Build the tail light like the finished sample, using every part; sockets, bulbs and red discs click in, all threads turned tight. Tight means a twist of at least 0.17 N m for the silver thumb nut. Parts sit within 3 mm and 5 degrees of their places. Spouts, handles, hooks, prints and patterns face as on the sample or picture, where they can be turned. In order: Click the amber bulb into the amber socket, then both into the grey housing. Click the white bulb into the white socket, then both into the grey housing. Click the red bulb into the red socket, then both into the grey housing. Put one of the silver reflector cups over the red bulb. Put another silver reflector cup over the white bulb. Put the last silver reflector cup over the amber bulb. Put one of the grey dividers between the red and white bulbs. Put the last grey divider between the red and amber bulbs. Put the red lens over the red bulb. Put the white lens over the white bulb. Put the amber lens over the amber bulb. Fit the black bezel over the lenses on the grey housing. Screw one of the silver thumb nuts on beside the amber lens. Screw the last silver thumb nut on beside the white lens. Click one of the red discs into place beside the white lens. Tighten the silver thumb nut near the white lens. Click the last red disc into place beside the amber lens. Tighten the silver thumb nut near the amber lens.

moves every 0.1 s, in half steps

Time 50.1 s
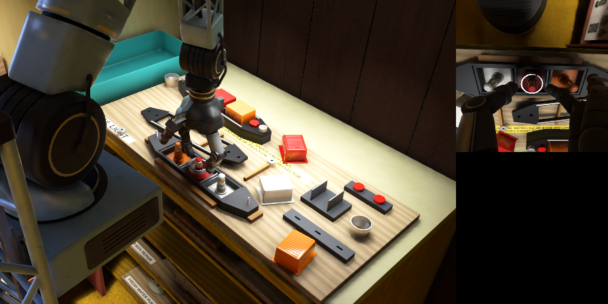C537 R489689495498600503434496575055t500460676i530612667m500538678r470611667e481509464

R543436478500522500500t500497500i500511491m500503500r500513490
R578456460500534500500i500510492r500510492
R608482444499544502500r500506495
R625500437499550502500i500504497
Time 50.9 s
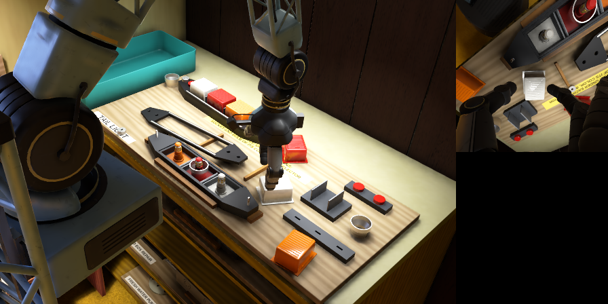C537 R532682473499600504495496600061t500457676i530625657m500541678r470624657e498505443

R625506437500558500500e548520473
R623506438501556498500e547524479
R623510438501554498500e548526482
R623512438501552498500e550530482
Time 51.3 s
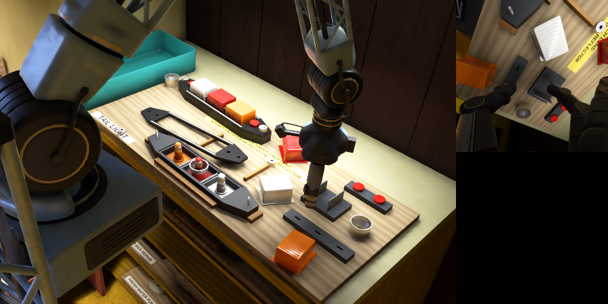C537 R558684461501600505535495594061t500457676i530625657m500541678r470625657e509509437

R618514439501548498500e551534485
R603514447501538498500
R584516455501528498500
R558514470499518497500
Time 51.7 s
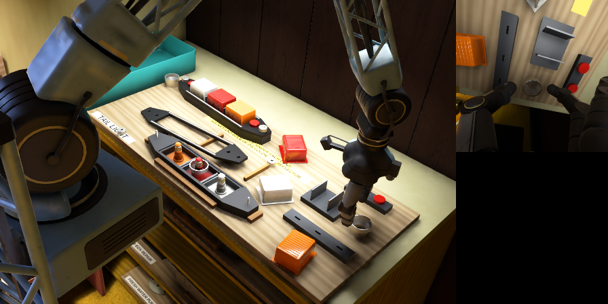C537 R578687450502600505558495581061t500457676i530625657m500541678r470625657e519517434

R535510482499510497500
R514504494501504498500
hold
hold
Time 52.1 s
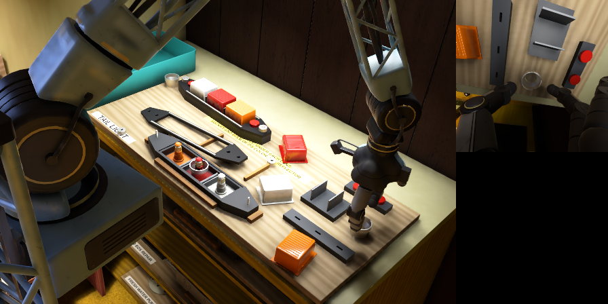C537 R581688449503600505560495580061t500457676i530625657m500541678r470625657e521519433

hold
hold
hold
R500506500
R499514502497500501500
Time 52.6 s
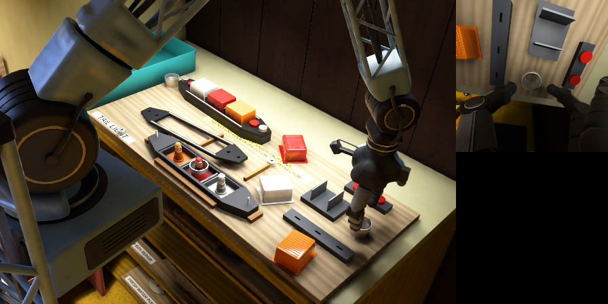C537 R581688449503600505560494580061t500457676i530625657m500541678r470625657e521519433

R499524502
R499528502
R501526498
R501520498t500501500m500499500
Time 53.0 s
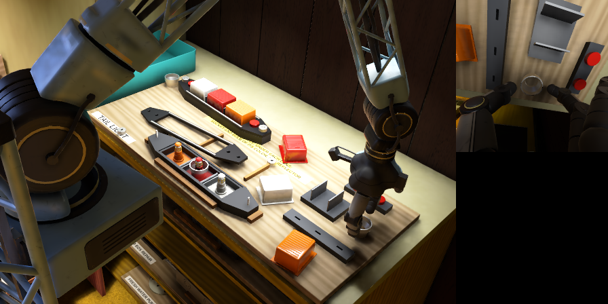C537 R581693449502600503560496580061t500457676i530625657m500541678r470625657e524523435

R500514500t500505500m500495500
R500510500t500508500m500492500
Rt500511500m500489500
R500500500t500502500m500497500r500499501
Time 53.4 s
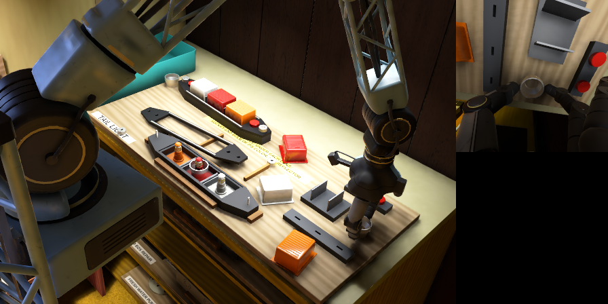C537 R581696449503600503560496580050t500462676i530625657m500535678r470625657e526524435

Rt500506499i500497502m500492498r500495504
Rt500508498i500493506m500487496r500493506
Rt500509498i500493506m500486497r500492506
Rt500510498i500492506m500486497r500492506
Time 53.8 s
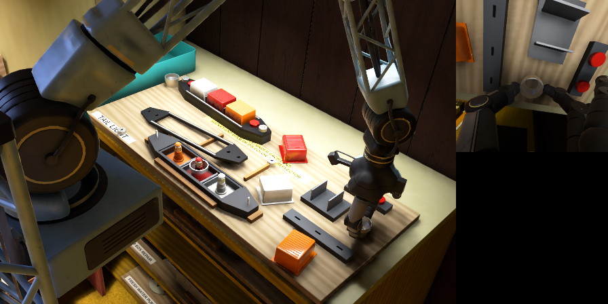C537 R581695449503600503560496580042t500465676i530619662m500531677r470618662e525524435

Ri500492506r500492506
Rt500510498i500492506r500492505
Ri500492505r500492505
R500496500i500492505r500492505
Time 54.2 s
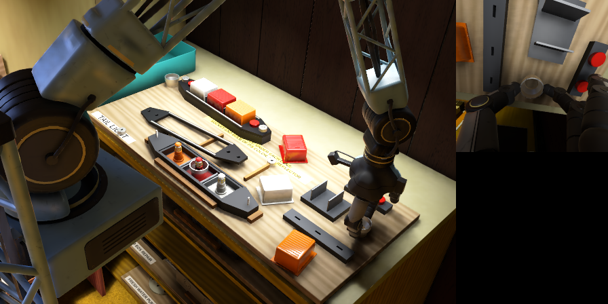C537 R581695449503600503560496580042t500466676i530610669m500531678r470608669e525524435

R497488501500502500500r500492505
R486470506500512500500i500493504r500492504
R469454511500524500500r500491504
R440444523500540500500
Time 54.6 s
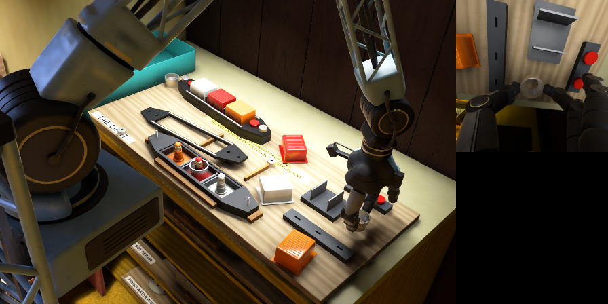C537 R578690450503600503567496574042t500466676i530601674m500531678r470598674e520519437

R418442533500552500500
R406454539500560500500i500498501r500498501
R404472539500562500500
R406484537499562502500e415478561
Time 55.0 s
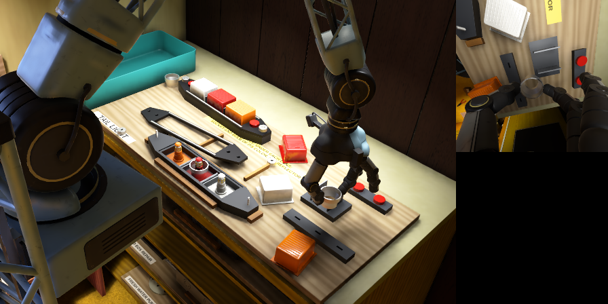C537 R560681457505600502591495541042t500466676i530599675m500531678r470595676e503509446

R408490538499562502500e417484562
R408496538499564502500e418490560
R409498536500562500500e422492555
R414498533500560500500e421494550
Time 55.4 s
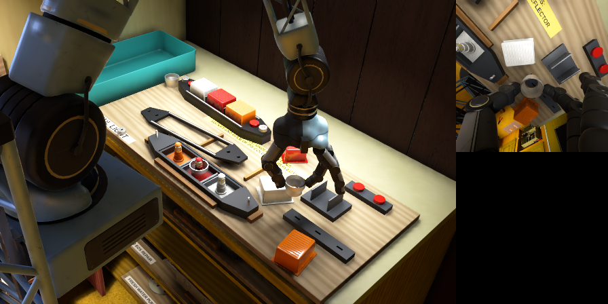C537 R541679464505600500600495497042t500466676i530599675m500531678r470594676e486507458

R414496533499558502500
R414498533499558502500
R413498535500556500500
R411500535500554500500
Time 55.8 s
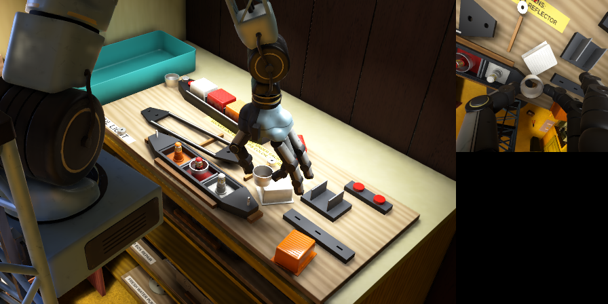C537 R523678471504600498590495456042t500466676i530599675m500531678r470594676e469506466

R413502535499550502500
R414504533499546502500
R426506529499536502500
R450506520500522500500
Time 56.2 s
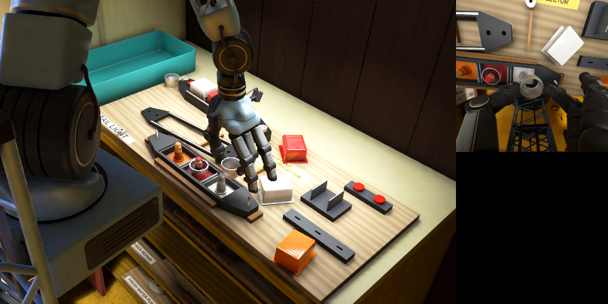C537 R505679478503600496571495429042t500466676i530599675m500531678r470594676e452506472

R475506511500512500500
R491504503
R498500499
hold
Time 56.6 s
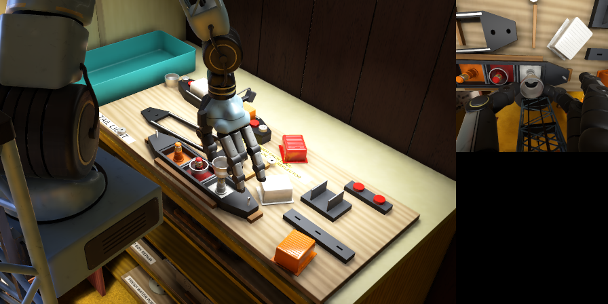C537 R502680479503600496567495426042t500466676i530599675m500531678r470594676e449507474

hold
R500500500
R500500500502500501500
R497506501504500499500
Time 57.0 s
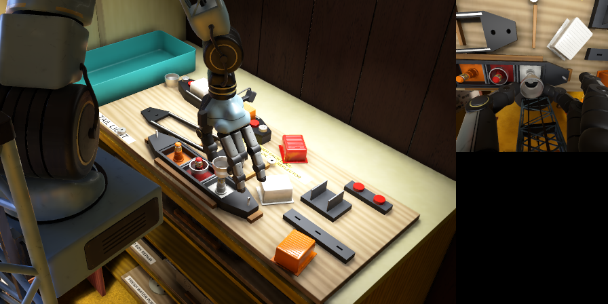C537 R502680479503600497567496426042t500466676i530599675m500531678r470594676e450507473

R496512501507500498500
R498526499
R500536500
R500542500
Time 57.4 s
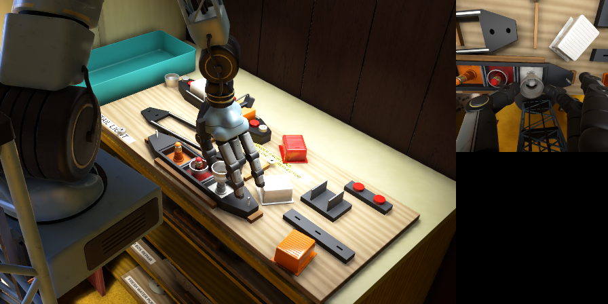C537 R502685479504600499567497426042t500466676i530599675m500531678r470594676e458508473

R500540500e544524514
R501534498
R500528500
R500518500
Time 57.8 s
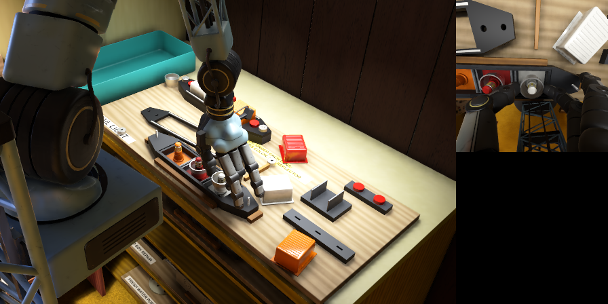C537 R502692479504600499567497426042t500466676i530599675m500531678r470594676e466512475

R500510500
hold
hold
hold
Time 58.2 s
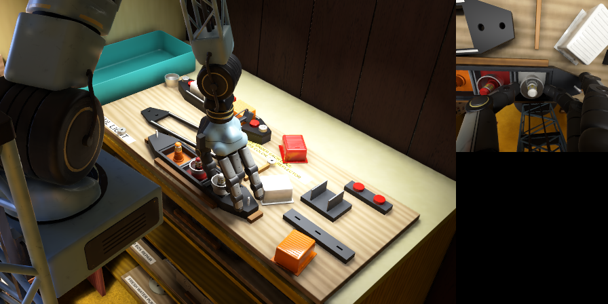C537 R502694479504600500567497426042t500466676i530599675m500531678r470594676e468513475

hold
R500502500t500505499m500493498
Rt500499500m500499500
Rm500501500
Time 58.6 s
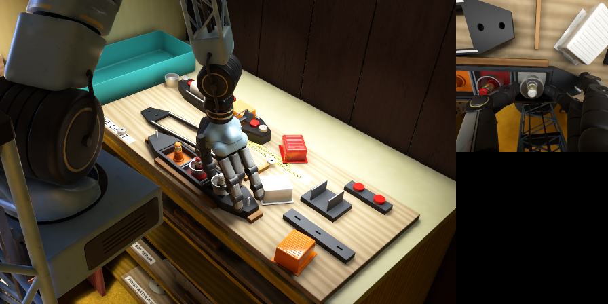C537 R502694479504600500567497426043t500466676i530599675m500532678r470594676e469513475

Rt500499500
Rt500499500m500501500
Rt500499500i500502499m500501500r500502499
R500498500t500495500i500503498m500505500r500504498
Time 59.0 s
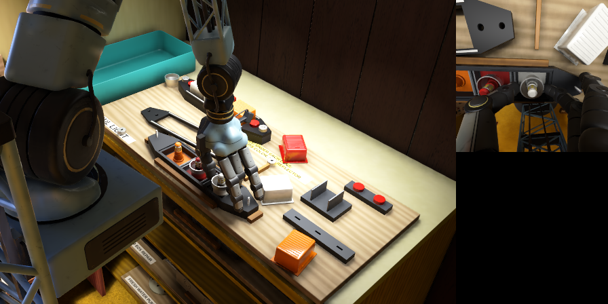C537 R502694479504600500567497426046t500464676i530599675m500534678r470595676e469513475

R500494500t500495500i500514491m500506500r500517491
R500480500i500516490m500504500r500520489
R499464502500498500500t500499500i500516489m500501500r500516490
R493446517500490500500t500496500i500513490m500503500r500513491e431470484
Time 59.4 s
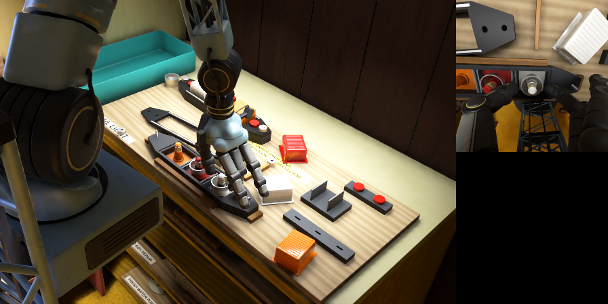C537 R502690480504600500567498426055t500460676i530615665m500538678r470613666e463511474

R485440539498484499500i500509493r500510492e418470486
R478456577498476499500i500506495r500508494e412488506
R468478607498470499500e415512530
R464494627498464499500e424528541
